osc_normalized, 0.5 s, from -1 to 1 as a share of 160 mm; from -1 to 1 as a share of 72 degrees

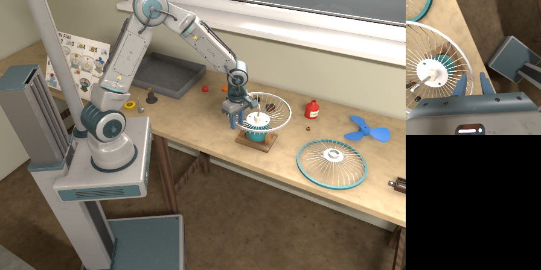R 512 122 930, 2 2 -100, -80 -60 -2, 30. Base. Camera 369 -856 1753, 1 75 -66, 100 -5 -5

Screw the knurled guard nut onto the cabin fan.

[-0.304, 0.323, 0.169, -0.005, 0.007, 0.184, -0.45, 0.000, 0.000, 0.000]
